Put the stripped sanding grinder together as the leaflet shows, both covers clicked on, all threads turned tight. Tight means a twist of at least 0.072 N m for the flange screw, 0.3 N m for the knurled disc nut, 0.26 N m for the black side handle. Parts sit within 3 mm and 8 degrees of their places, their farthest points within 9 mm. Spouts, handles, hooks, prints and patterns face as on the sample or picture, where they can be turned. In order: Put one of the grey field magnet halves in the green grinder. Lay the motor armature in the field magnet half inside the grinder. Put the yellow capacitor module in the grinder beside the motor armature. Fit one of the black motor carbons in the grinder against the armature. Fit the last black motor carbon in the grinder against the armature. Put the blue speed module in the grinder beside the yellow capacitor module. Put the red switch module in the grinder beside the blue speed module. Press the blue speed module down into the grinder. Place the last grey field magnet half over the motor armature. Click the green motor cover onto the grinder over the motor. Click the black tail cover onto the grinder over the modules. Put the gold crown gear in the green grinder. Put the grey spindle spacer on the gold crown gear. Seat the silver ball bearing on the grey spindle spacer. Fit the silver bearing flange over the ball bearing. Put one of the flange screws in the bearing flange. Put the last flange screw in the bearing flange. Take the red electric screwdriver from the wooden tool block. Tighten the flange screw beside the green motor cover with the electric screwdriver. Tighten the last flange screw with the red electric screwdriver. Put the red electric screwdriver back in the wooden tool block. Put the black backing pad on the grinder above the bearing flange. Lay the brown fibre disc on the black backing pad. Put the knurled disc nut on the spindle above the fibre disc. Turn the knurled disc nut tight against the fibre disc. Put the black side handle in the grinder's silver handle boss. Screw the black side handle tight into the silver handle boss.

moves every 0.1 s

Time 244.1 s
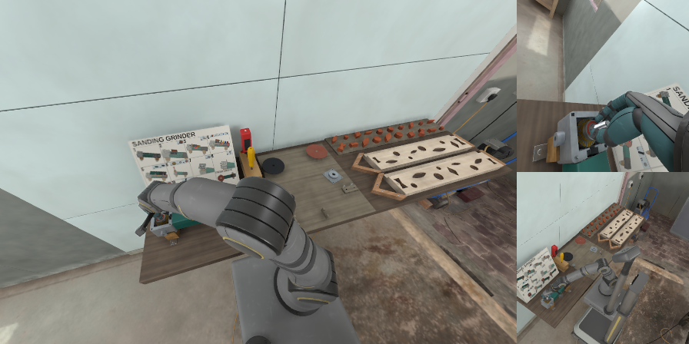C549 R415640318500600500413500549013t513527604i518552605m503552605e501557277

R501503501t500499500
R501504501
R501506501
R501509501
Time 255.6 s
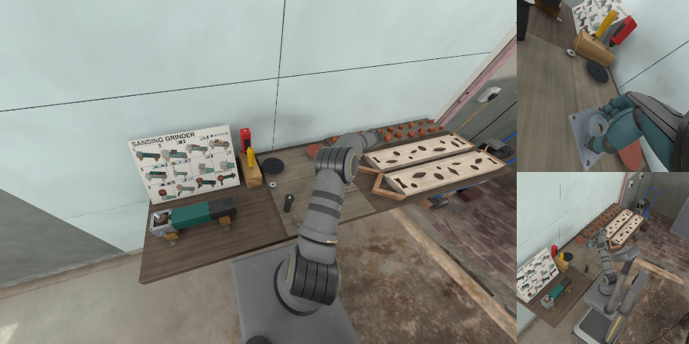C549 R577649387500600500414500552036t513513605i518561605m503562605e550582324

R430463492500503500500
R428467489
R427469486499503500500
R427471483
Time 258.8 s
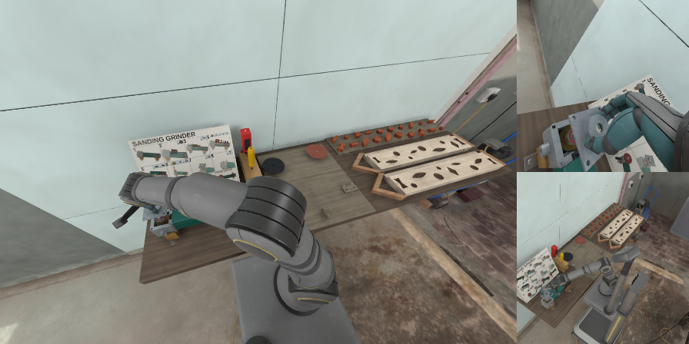C549 R414629319500600500427500568036t513513604i518561605m504562605e505555276

R497507493
R499502498500501500500
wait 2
R501499500
hold
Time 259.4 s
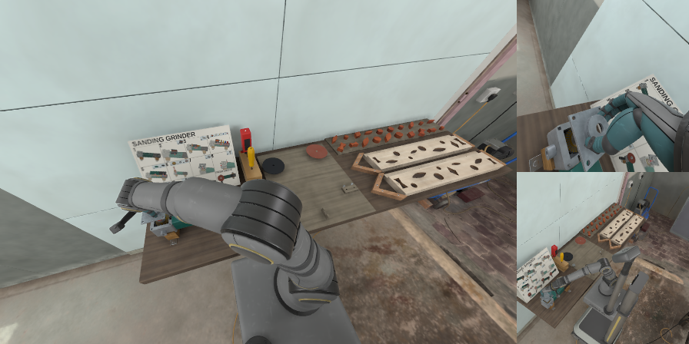C549 R414630318500600500428500569036t513513604i518561605m504562605e503555275

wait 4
R502499502
hold
hold
R502499501
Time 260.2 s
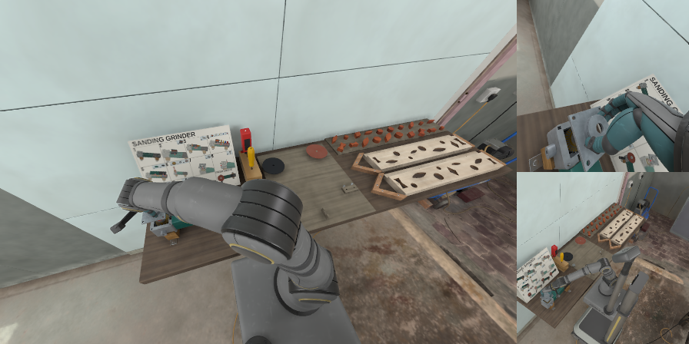C549 R414630318500600500428500569036t513513604i518561605m504562605e503555275

hold
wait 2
R501502500501501500500
R501505500
R501511500
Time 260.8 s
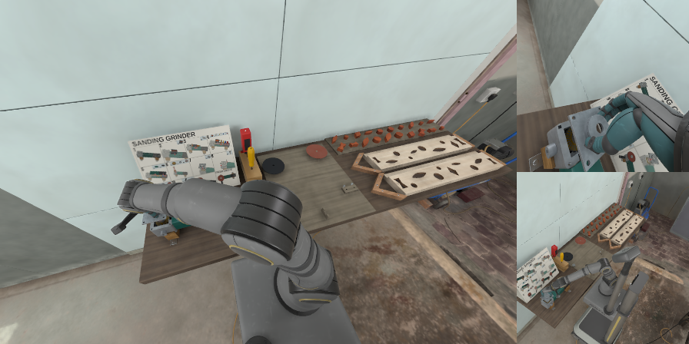C549 R414631318500600501428500569036t513513604i518561605m504562605e503555275

R501514500
R501516500
R502516501
R501515501
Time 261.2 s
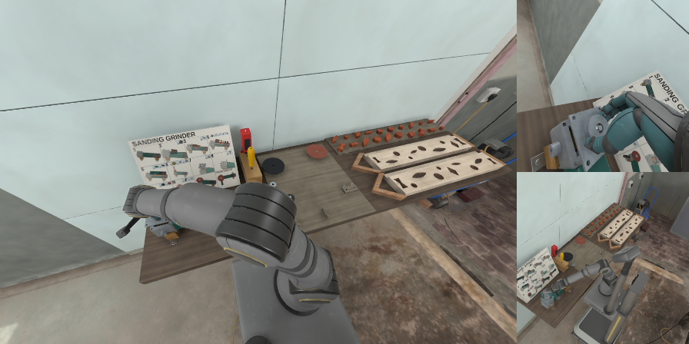C549 R414636318500600501428499570036t513513604i518561605m504562605e501556274

R501514501
R501511500
R501508500
R501505500
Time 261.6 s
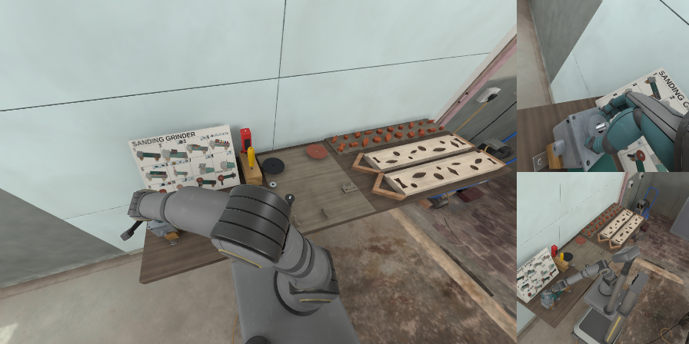C549 R414640318500600501428499570036t513513604i518561605m504562605e500557274

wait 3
R501499501
hold
hold
R501501501t501521496
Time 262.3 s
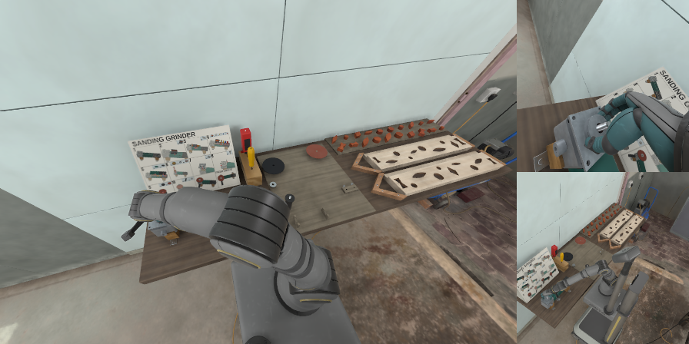C549 R414641318500600501428499570036t513513604i518561605m504562605e499557274

R501504501
R501507501501500501500
R502508500502500502500
R502509500502500503500
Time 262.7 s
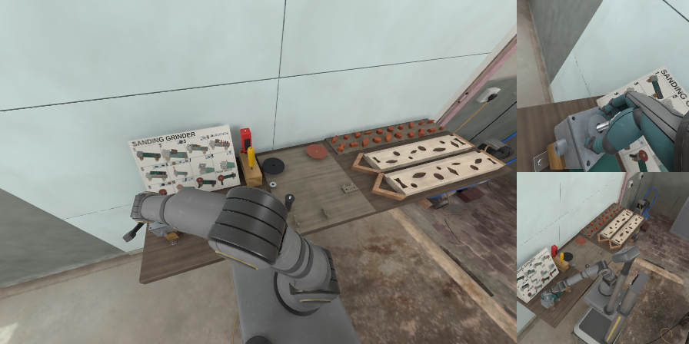C549 R414642318499600502428498570036t513513604i518561605m504562605e499558274

R502508500503500503500
R501508500
R501509501502500502500
R501509501
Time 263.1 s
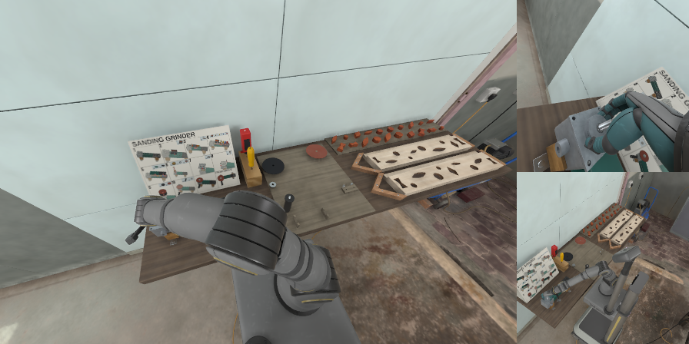C549 R414643318497600504428495569036t513513604i518562606m504563605e498558273

hold
hold
hold
R500510502498498498500
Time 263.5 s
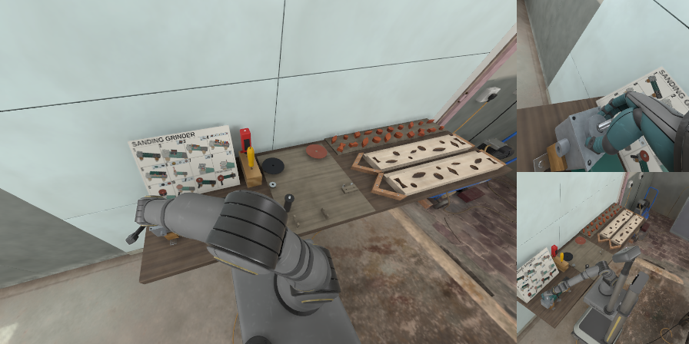C549 R414643318496600503428495569036t513514604i518562606m504563605e498558273

R500510503496497496500
R500511503496501496500
R500513502497506497500
R501514501499505498500
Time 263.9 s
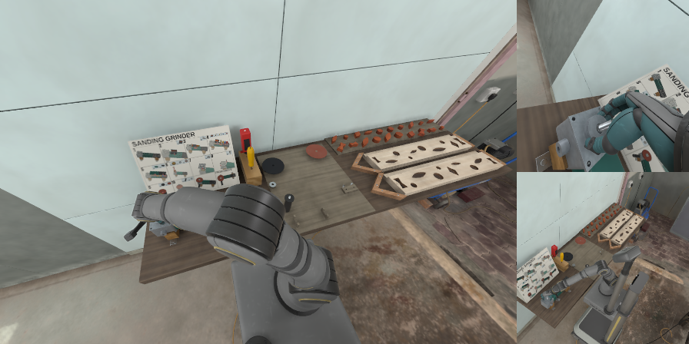C549 R413643318499600499429500570036t512513604i518561605m504562605e497558275

R502516501499502499500
R502516501500499498500
hold
R502516501500499498500
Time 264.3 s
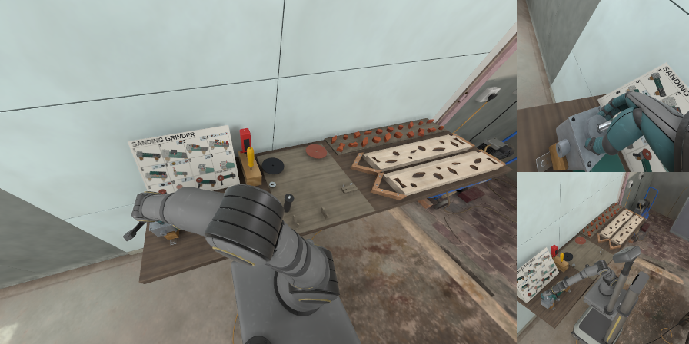C549 R411640321499600499430500571036t512512604i518561605m504562605e495555278

hold
hold
hold
R502508500
R502501500
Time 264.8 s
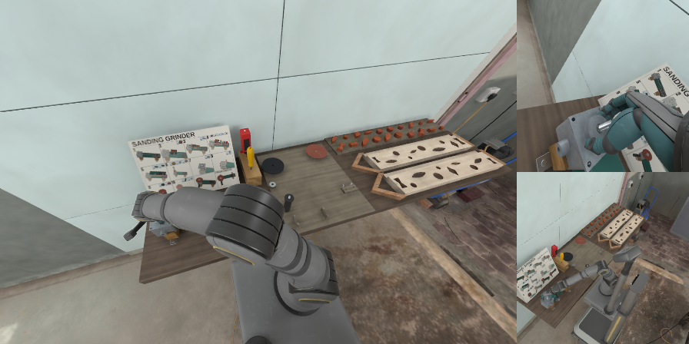C549 R413643318499600499429500570036t512512604i518561605m504562605e497559276

R502499501500506498500
R502499501500512498500
R502501501500513499500
R502504501500509499500
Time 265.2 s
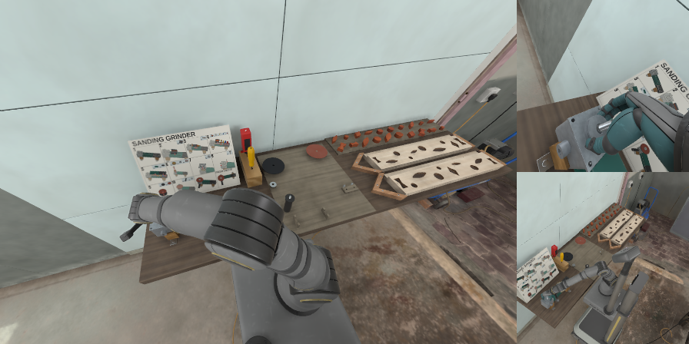C549 R414643318500600499435501576036t511513604i518561605m504562605e497559273

R502507501500501500500
R502509501500494499500
R502512501500488499500
R502514501500486499500
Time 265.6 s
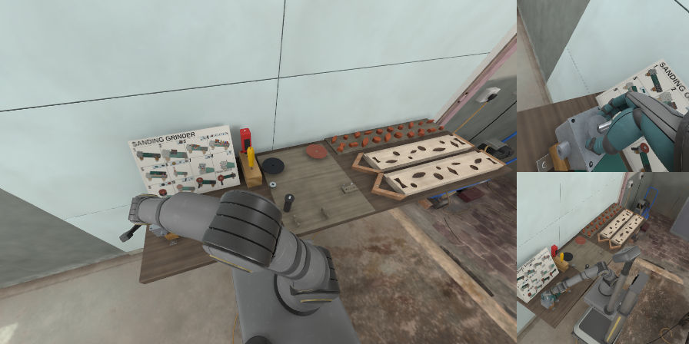C549 R414643318499600500433500574036t511513604i518560605m504562605e497559274

R502516501
R502517501500496499500
R501517501500500498500
hold
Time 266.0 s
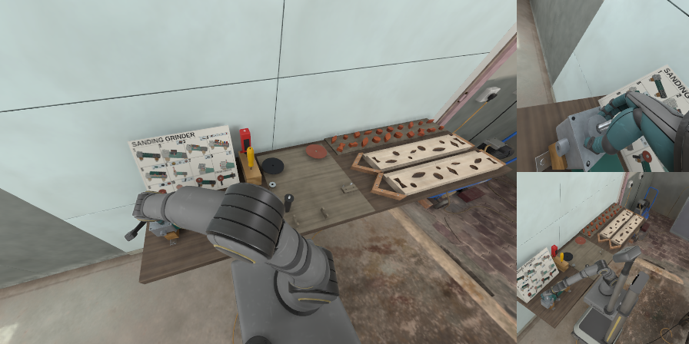C549 R411640321499600499428500570036t514513604i517561605m504561605e495555278

R501517500500501498500
hold
R502517500
hold
R502516500
R502509500
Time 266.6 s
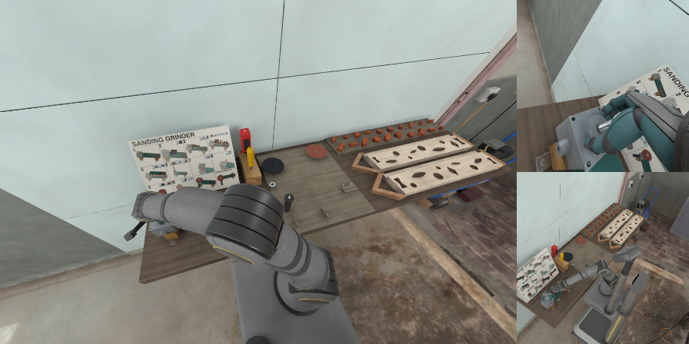C549 R413643318499600499428500570036t513512604i517560605m504561605e497559276

R502501500501501498500
R502499500501506498500
R502499501501511499500
R502501501500511499500
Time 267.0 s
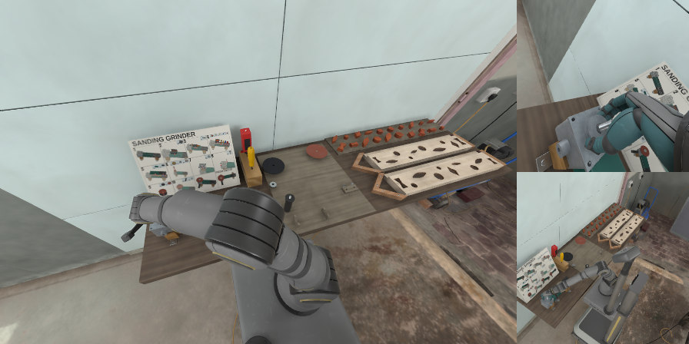C549 R414643318500600500433500574036t512513604i518561605m504562605e498558274

R501504501
R502506501500501500500
R502509501500495500500
R502512501500490500500t505521496
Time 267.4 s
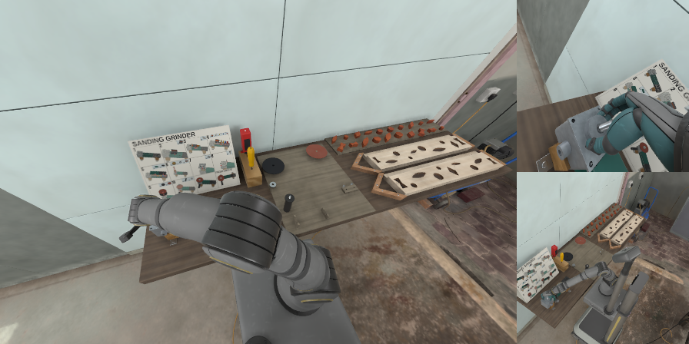C549 R414643318500600500434500575036t511513604i518561605m504562605e497559273

R502514501499487499500
R502516501500491499500t502521496i499487497m500493499
R502517501500496499500
R501517501500500499500
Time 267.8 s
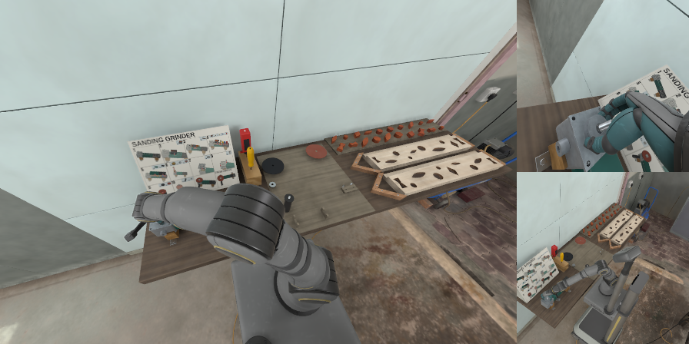C549 R411640321499600500428499570036t514513604i517561605m503562605e495555278

hold
hold
hold
R501508501
R501500500500500500500t501517497i500491498m500495499
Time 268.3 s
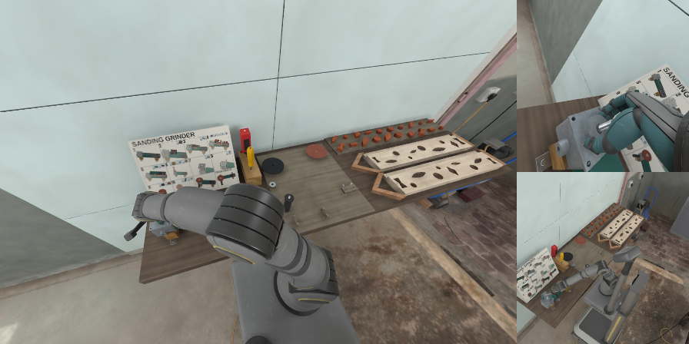C549 R413643318499600499428500570036t513512604i517560605m504561605e497559276

R501499500t500506500i500497500m500498500
Rt500499500i500501500m500501500
Rt500499500i500501500m500501500
R501499501t501498500i500502500m500502500
Rt501498500i500502500m500502500
Rt500495500i500507500m500507500
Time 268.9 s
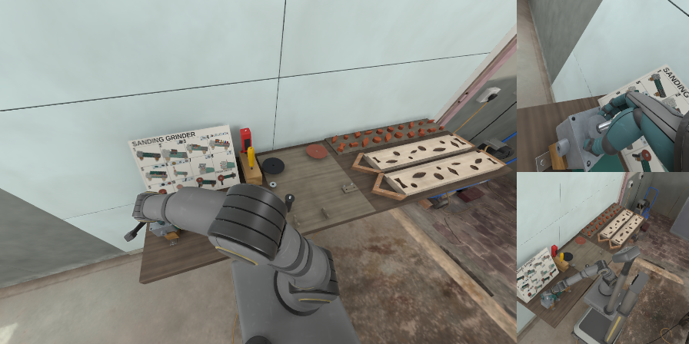C549 R414643318499600499428500570041t513510605i518563605m503564605e499558275

Ri500508500m500508500
Rt499498500m500506500
hold
hold
hold
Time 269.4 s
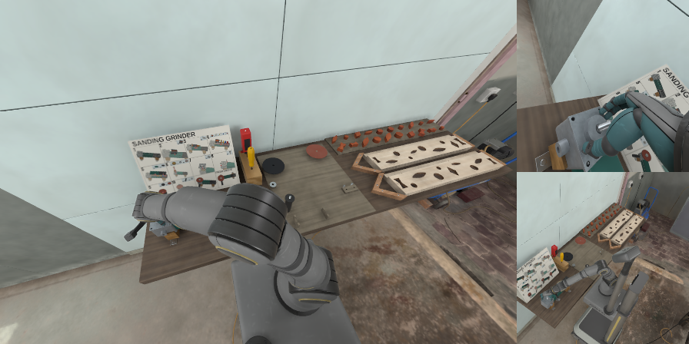C549 R414643318499600499428500570052t513507605i518571605m503571605e499558275

R501489501
R502478502t500503500i500497500m500497500
R509467511500498500500t500509500i500492500m500492500
R519465522501497499500t500512500i500488500m500488500
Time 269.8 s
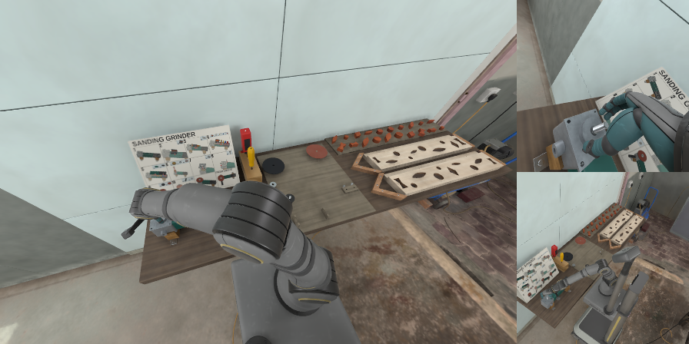C549 R414638319499600499428500569047t513509605i518568605m503569605e501557276

R534475534501496499500t500512500i500488500m500488500
R549490540501495499500t500511500m500490500
R560502541501495499500t500503500i500494500m500495500
R567507539501496499500t500504500m500497500
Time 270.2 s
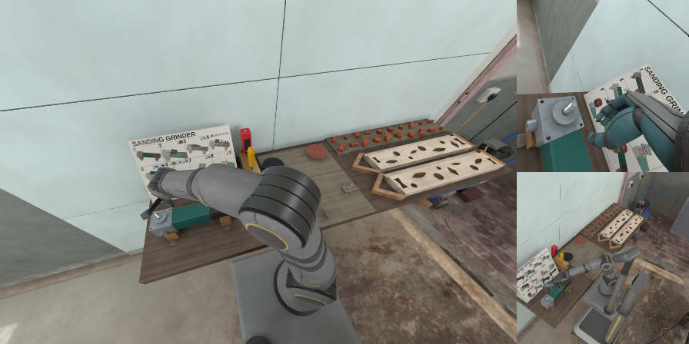C549 R426633329500600500425500566022t513522605i518556605m503556605e510553279

R570509536501497499500t500502499
R572509534501497499500t501509498i500494498m500497499
R574509531t500501500i500498500m500499500
R575509530501497499500t500507498i500495498m500498499
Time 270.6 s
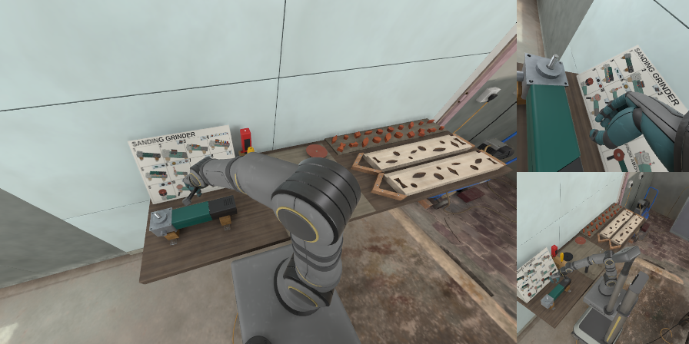C549 R447636339500600501423500563013t513527604i518551605m503554605e521550279

R575509528t499498501i500503501m500501501
R575509526501497499500
R575509525
R576510524500497499500
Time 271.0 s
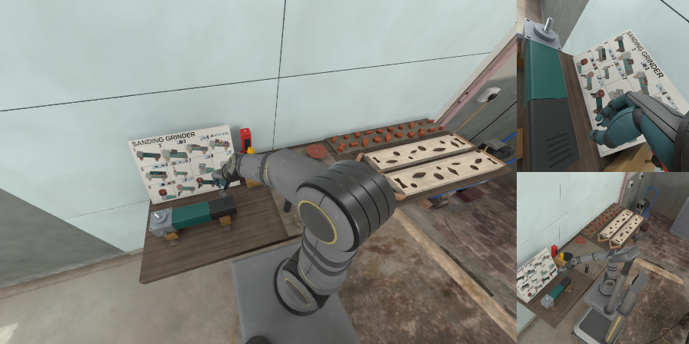C549 R470638347501600502421500562016t512525604i518554605m503554606e527549277

R576509524
R576510523501497499500
R576510522501497499500
R576510521
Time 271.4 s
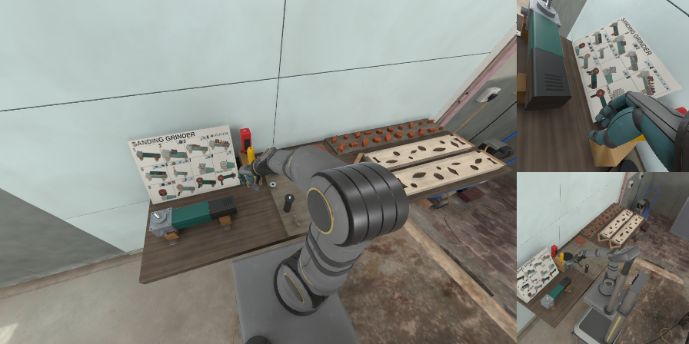C549 R493641354501600502420500560017t512525605i518554605m503554606e530549278

R577509521501498499500
R577509520501498499500
R577509519501497499500
R578510518
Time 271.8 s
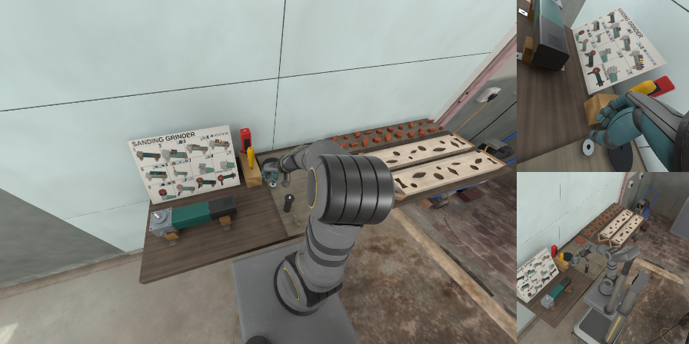C549 R516644361502600503418500558017t512525605i518554605m503555606e530550285

R578510518e500512541
R578510517500498499500
R578510516500498499500
R578510515501497499500
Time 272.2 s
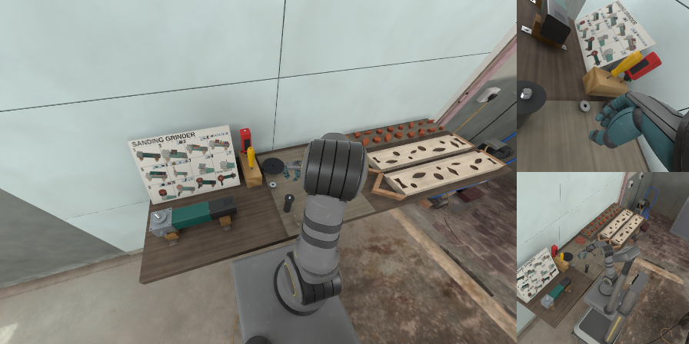C549 R538643368502600503417500556017t512525605i518554605m503555606e529551299

R578510514
R578510512501497500500
R578510510501497499500
R578510507501497499500
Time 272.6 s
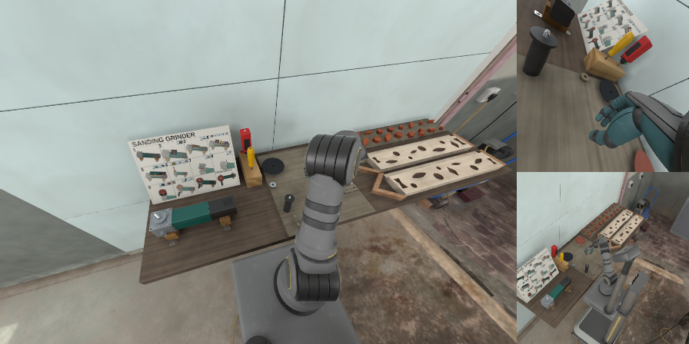C549 R561646372502600504416500554017t512525605i518554605m503555606e536559312

R579510504501497499500e539537529
R578510500501497499500
R573510495501496499500
R565511491501496499500
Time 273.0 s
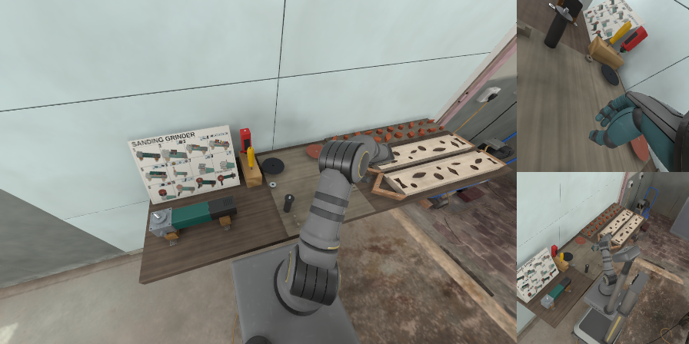C549 R586653371503600505414500550017t512525605i518554605m503555606e550574318

R550513489501496499500
R534514489501497499500
R519511492
hold
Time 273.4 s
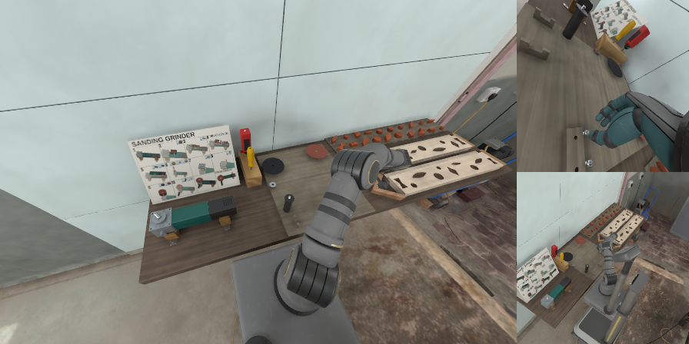C549 R599657367503600506412500547017t512525605i518554605m503555606e559581319

R503503498500499500500
hold
hold
hold
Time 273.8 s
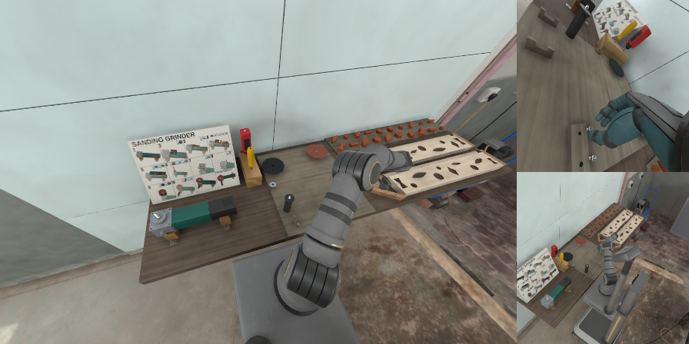C549 R600658367503600506411500546017t512525605i518554605m503555606e560582319

hold
hold
hold
R498500501
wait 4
R499504500
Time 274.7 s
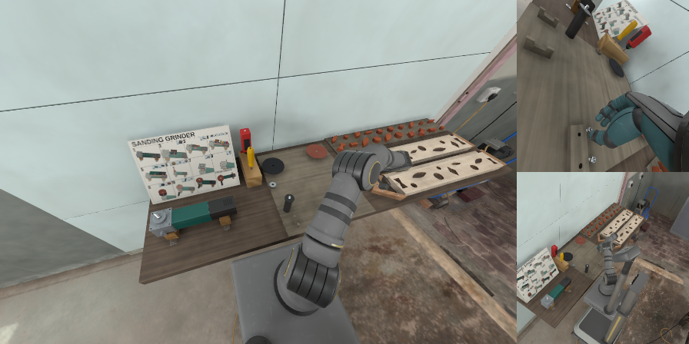C549 R600658367503600506411500546017t512525605i518554605m503555606e560582319

R499508501
R499512501
R499512501
R499510501
